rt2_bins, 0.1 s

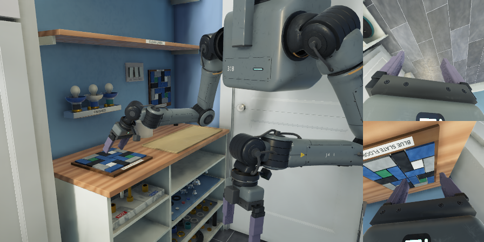R 429 -451 106, 36 -41 -84, 85 52 11, 80. L 267 219 55, 9 5 -100, 2 100 5, 94. Base. Camera 674 681 465, -45 -87 -21, -89 46 0

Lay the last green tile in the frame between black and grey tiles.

0 121 141 128 127 124 128 39 128 128 128 128 128 128 0 128 128 128
